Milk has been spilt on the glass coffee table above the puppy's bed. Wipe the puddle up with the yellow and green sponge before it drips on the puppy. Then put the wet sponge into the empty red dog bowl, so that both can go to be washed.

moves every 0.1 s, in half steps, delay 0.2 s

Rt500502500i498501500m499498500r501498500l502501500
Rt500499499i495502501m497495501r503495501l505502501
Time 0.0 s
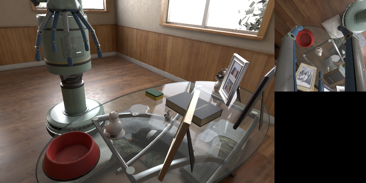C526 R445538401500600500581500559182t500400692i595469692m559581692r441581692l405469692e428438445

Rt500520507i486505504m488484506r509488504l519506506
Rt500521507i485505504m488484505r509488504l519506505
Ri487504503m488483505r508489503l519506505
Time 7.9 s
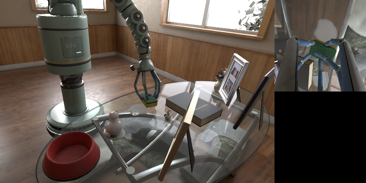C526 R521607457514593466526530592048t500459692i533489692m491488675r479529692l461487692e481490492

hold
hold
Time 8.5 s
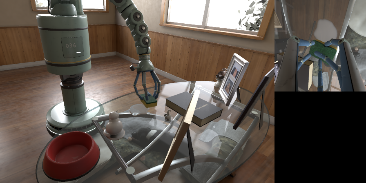C526 R521608457514593465526530592048t500459692i533489692m491488675r479529692l461487692e481491492

R461508484
R458502482
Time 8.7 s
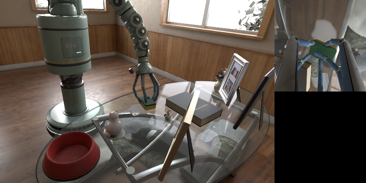C526 R520611457514593465526530592048t500459692i533489692m491488675r479529692l461487692e480494491

R454502480
R451504481
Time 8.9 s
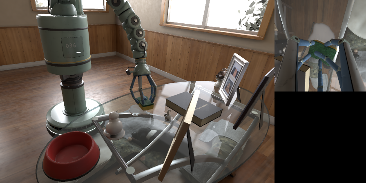C526 R515612455514593465526531592048t500459692i533489692m491488675r479529692l461487692e479494490

R454500480
R454500476
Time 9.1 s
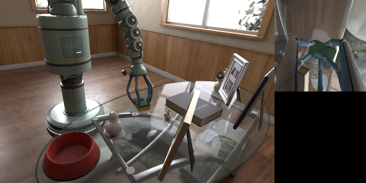C526 R510612453514593465526531591048t500459692i533489692m491488675r479529692l461487692e476492488

R454502470
R463502465
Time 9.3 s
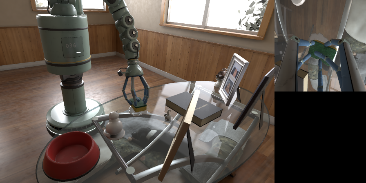C526 R505612451515593465526530592048t500459692i533489692m491488675r479529692l461487692e473491487

R486500457
R511500455
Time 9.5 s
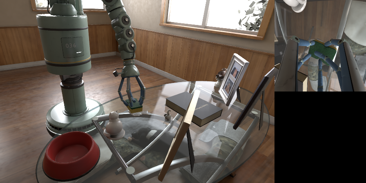C526 R500612448514593465526531591048t500459692i533489692m491488675r479529692l461487692e470491485

R534502467
R548500485
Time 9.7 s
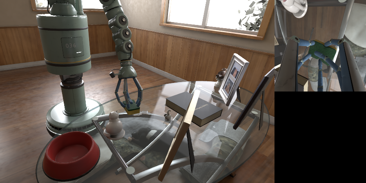C526 R498612443514593465526530592048t500459692i533489692m491488675r479529692l461487692e469491481

R554500506
R556500517
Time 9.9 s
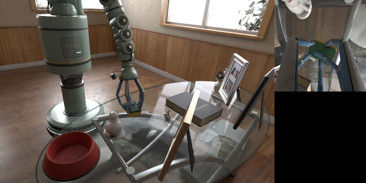C526 R501612439514593466526530592048t500459692i533489692m491488675r479528692l461487692e471491478

R556500522
R553500523
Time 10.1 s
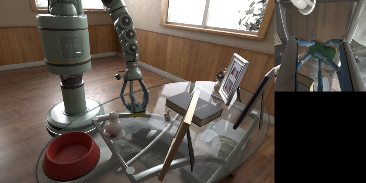C526 R506612439514593466526530592048t500459692i533489692m491488675r479528692l461487692e474492478

R552496522
R549488519
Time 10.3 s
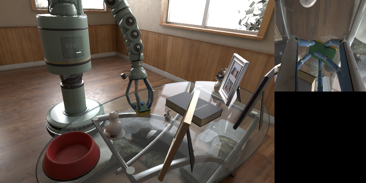C526 R512612442514593465526530592048t500459692i533489692m491488675r480528692l461487692e477494480

R533478514
R519470506
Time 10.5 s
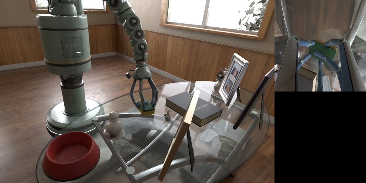C526 R518612444514593465526530592048t500459692i533489692m491488675r480528692l461487692e480495483

R506478501
hold
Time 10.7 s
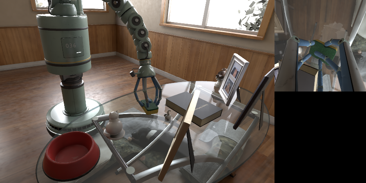C526 R522610446514593465526530592048t500459692i533489692m491488675r479528692l461487692e481495484

hold
hold
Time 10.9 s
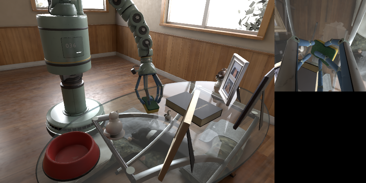C526 R523607446514593465526530592048t500459692i533489692m491488675r479528692l461487692e482492485

hold
R497484497
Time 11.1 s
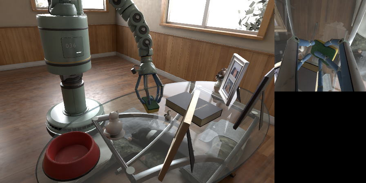C526 R523607446514593465526530592048t500459692i533489692m491488675r479528692l461487692e482492485

R493464491
R486436483500502500500
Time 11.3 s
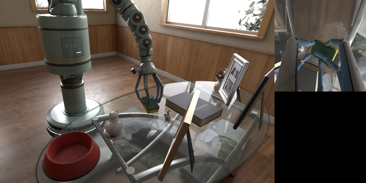C526 R523607446514593465526530592048t500459692i533489692m491488675r479528692l461487692e482492485

R479420478
R474406469502504501500
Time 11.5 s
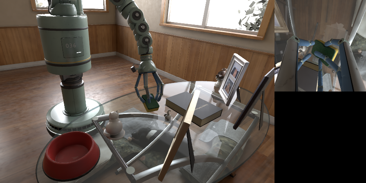C526 R522603445515592465526531591048t500459692i533489692m491488675r479528692l461487692e482488485

R467410460502504501500
R452428445499506502500
